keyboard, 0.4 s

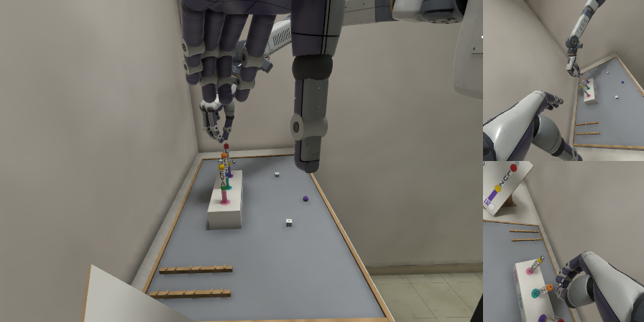R -65 188 617, 0 100 0, -78 0 -62, 3, tips 14 36 124, 24 56 125, 6 51 124, -10 43 56, -22 42 51. L 16 45 198, -11 97 23, 39 26 -88, 96, tips 15 12 123, 21 -106 124, 4 -106 125, -13 -107 122, -28 -104 102. Base. Camera 408, -3 39 92, 100 7 0

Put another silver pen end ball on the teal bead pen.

R> d1 f17 s3 x3 thumb 1 0 0
